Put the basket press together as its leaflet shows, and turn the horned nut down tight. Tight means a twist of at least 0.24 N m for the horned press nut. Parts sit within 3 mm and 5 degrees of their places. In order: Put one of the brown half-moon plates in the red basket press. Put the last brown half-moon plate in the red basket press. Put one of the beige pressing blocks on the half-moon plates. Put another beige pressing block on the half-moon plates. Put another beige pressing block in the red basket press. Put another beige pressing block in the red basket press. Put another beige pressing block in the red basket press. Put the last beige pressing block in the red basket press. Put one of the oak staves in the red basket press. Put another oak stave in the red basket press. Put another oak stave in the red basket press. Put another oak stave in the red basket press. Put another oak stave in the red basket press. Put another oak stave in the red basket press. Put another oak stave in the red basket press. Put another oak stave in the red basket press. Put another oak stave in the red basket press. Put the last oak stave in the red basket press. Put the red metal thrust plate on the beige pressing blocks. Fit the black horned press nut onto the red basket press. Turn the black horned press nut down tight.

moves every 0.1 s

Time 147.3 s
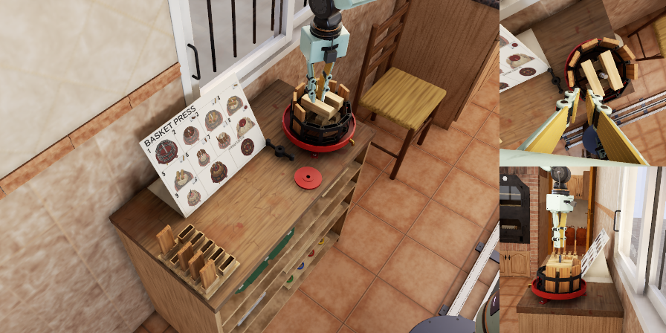C551 R550735513501600501596499529017e619589439

R459503460499510501500
R459502460499509501500
R459503460499509501500
R459503459499510501500
R459503459499510501500
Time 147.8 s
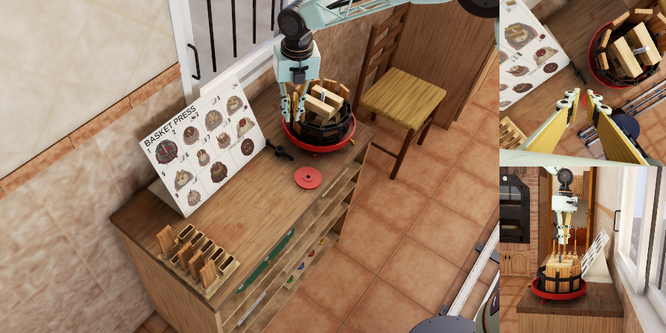C551 R529737492501600501599499510017e606590429

R459502460499510501500
R459503460499509501500
R460504460499509502500
R459504459500510502500
R459504459500510501500
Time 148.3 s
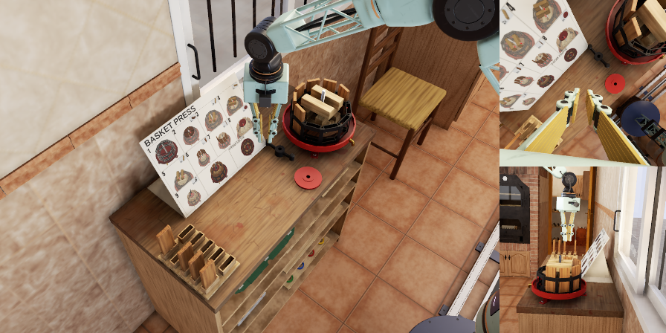C551 R507738471501600501600499492017e594593417

R459504459499509501500
R459504460499509501500
R460504460499510501500
R459504460499510502503
R459505460499510502500
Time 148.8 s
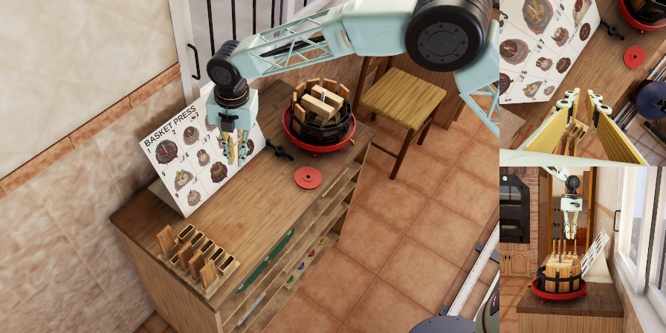C551 R485740450501600500597499475017e581601406

R459505460500509501500
R458505459500509501500
R459506459500510501504
R459505460499510502500
R459506460499510502505
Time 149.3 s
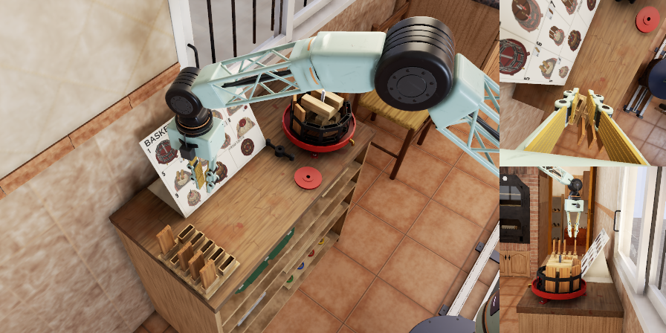C551 R464743429501600500591499458022e568612395

R460506460500509502500
R459507459500509502500
R459508459499510501500
R459509461499510501500
R460511462500509502503
